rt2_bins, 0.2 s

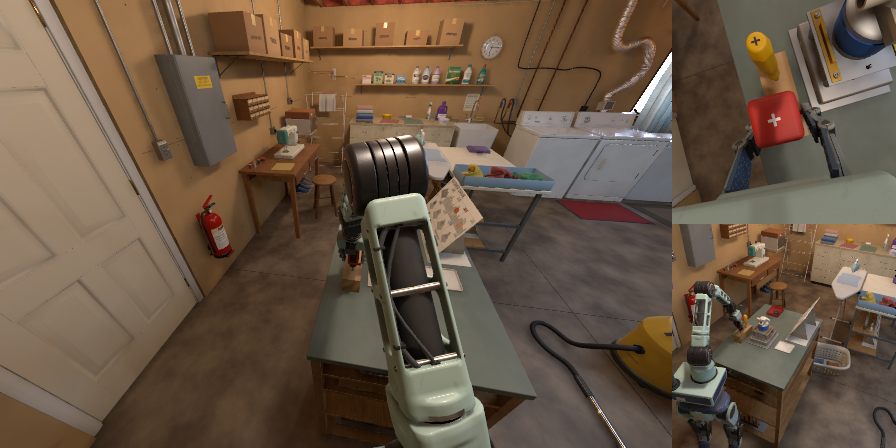R 639 -17 144, 36 -12 -93, -31 -95 1, 60. Base. Camera 8 125 741, 82 -10 -56, -12 -99 0

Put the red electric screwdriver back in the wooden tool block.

0 128 128 128 128 128 128 112 128 128 128
